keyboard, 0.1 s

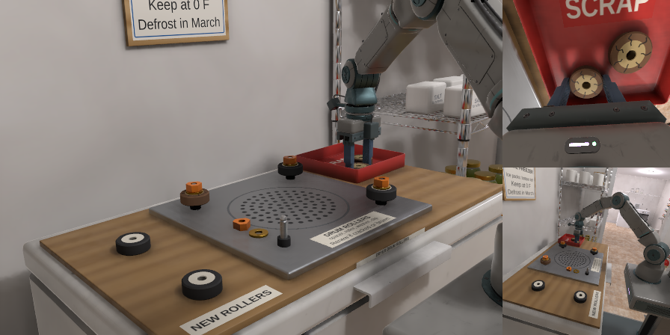R 247 348 1197, 0 100 0, 75 0 66, 57. Camera 381, -1 27 96, 100 4 0

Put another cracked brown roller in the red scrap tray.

> z13
